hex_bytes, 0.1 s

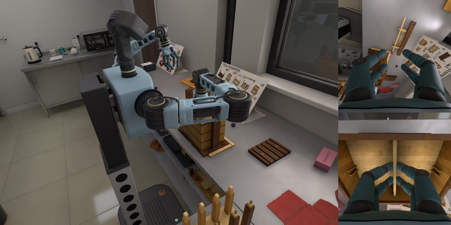R 126 584 866, 1 100 1, -46 0 89, 0, tips 19 -8 130, 19 8 130, -19 8 131, -19 -8 131. L -11 416 1189, 23 97 -5, 69 -13 71, 31, tips 19 24 132, 19 -23 132, -19 -23 131, -19 23 131. Base. Camera 753, -5 54 84, 100 9 0

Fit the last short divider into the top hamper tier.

7FF8067EC800800800F878007DA8028008178018008248018007E780294A80388E80E81583D5318008187FA8007E87FC8007E57FB8008167FB800800800
